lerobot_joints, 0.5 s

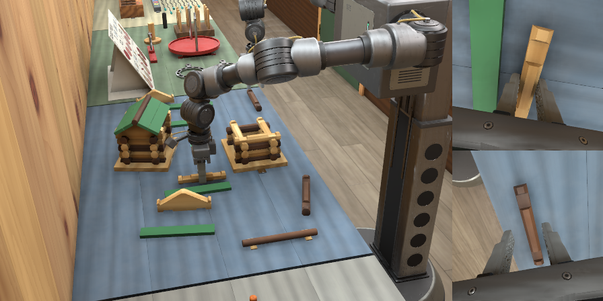R joints 107 58 -124 137 -70 -8 -103, 355 -357 86, 0 0 -100, 100 -2 0, 40. L joints 91 1 -125 54 -60 20 -34, 638 118 16, 1 0 -100, -5 -100 0, 23. Torso joints 739. Base. Camera 789 1429 838, -15 -86 -49, -98 19 -4
{"right_j1.pos": 106.9, "right_j2.pos": 57.8, "right_j3.pos": -123.7, "right_j4.pos": 137.1, "right_j5.pos": -70.0, "right_j6.pos": -7.9, "right_j7.pos": -103.3, "right_grip.pos": 36, "left_j1.pos": 91.0, "left_j2.pos": 1.0, "left_j3.pos": -125.2, "left_j4.pos": 54.5, "left_j5.pos": -60.4, "left_j6.pos": 20.2, "left_j7.pos": -34.2, "left_grip.pos": 21, "t1.pos": 739.3, "forward.pos": 0.0, "left.pos": 0.0, "turn_left.pos": 0.0}

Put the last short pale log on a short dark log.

{"right_j1.pos": 106.9, "right_j2.pos": 57.8, "right_j3.pos": -123.7, "right_j4.pos": 137.2, "right_j5.pos": -70.0, "right_j6.pos": -8.0, "right_j7.pos": -103.3, "right_grip.pos": 36, "left_j1.pos": 93.3, "left_j2.pos": 1.9, "left_j3.pos": -123.9, "left_j4.pos": 57.4, "left_j5.pos": -62.0, "left_j6.pos": 20.1, "left_j7.pos": -33.2, "left_grip.pos": 0, "t1.pos": 739.4, "forward.pos": 0.1, "left.pos": 0.0, "turn_left.pos": 0.0}
